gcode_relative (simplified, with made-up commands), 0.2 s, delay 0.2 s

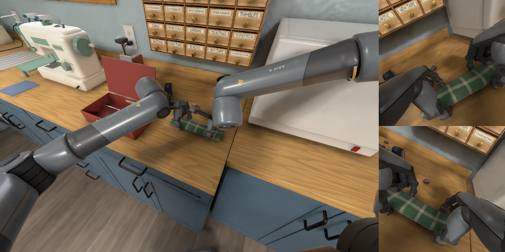R 523 -152 896, 10 21 -97, 83 -56 -3, 30, tips 17 14 124, 26 76 125, 6 44 75, -13 40 67. L 590 -54 896, -15 -18 -97, -82 57 3, 30, tips 17 -13 124, 26 -74 125, 6 -44 75, -13 -40 67. Base. Head -8 45. Camera 130 -11 1333, 70 -10 -71, -14 -99 0

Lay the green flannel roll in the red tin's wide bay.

T1 G91 G1 X0.0 Y0.0 Z0.0 A0.0 B0.0 C0.0 S12.3
T1 M100 (thumb) -0.1 -2.1 -0.4
T1 M100 (index) -1.2 -5.4 -1.3
T1 M100 (middle) 0.0 0.0 -1.4
T1 M100 (ring) 0.0 0.0 -1.3
T2 G91 G1 X0.0 Y0.0 Z0.0 A0.0 B0.0 C0.0 S12.7
T2 M100 (thumb) 0.0 3.6 -0.8
T2 M100 (index) -1.1 4.9 -1.3
T2 M100 (middle) 0.0 0.0 -2.3
T2 M100 (ring) 0.0 0.0 -2.1
